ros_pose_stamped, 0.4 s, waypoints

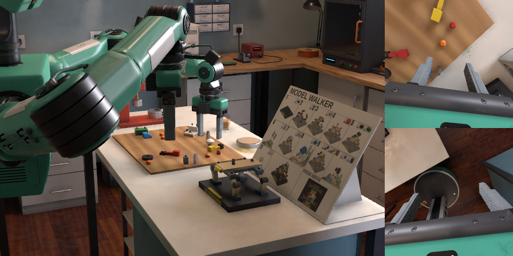R 397 -298 1111, 0 0 -100, -14 -99 0, 110. L 634 299 899, 0 -1 -100, 69 -72 0, 60. Base. Camera 215 -1369 1425, 20 94 -28, 98 -21 -1
right_pose: {position: {x: 0.3974, y: -0.2981, z: 1.1107}, orientation: {x: -0.997, y: 0.071, z: 0.000, w: 0.002}}
right_gripper: {position: 0.1100}
left_pose: {position: {x: 0.6341, y: 0.2985, z: 0.8987}, orientation: {x: 0.928, y: 0.374, z: -0.003, w: 0.002}}
left_gripper: {position: 0.0602}
base: {forward: 0.0000, left: 0.0000, turn_left: 0.000}

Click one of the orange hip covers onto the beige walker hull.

left_pose: {position: {x: 0.6325, y: 0.3234, z: 0.8571}, orientation: {x: 0.920, y: 0.391, z: -0.004, w: 0.002}}
